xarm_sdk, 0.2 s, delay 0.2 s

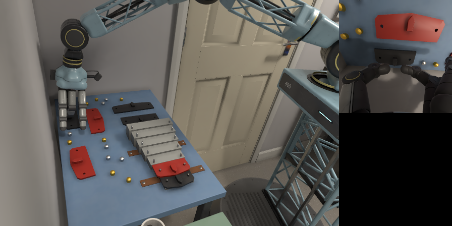R 956 -119 45, 15 5 -99, -30 95 0, 24, tips 0 -25 158, 30 124 157, 0 22 160, -30 124 157. Camera 743 665 555, -17 -83 -54, -99 13 11
arm.set_servo_cartesian([955.6, -119.3, 45.4, -179.9, 9.2, -162.5])
arm.set_gripper_position(134)
arm.move_thumb(0.0, -24.9, 158.1)
arm.move_index(30.3, 124.0, 157.1)
arm.move_middle(0.0, 22.5, 160.1)
arm.move_ring(-30.3, 124.3, 157.3)

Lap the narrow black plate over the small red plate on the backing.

arm.set_servo_cartesian([957.0, -119.3, 30.9, -179.9, 9.2, -162.4])
arm.set_gripper_position(102)
arm.move_thumb(0.0, -21.9, 157.1)
arm.move_index(30.3, 124.1, 157.0)
arm.move_middle(0.0, 19.0, 159.1)
arm.move_ring(-30.3, 124.2, 157.7)
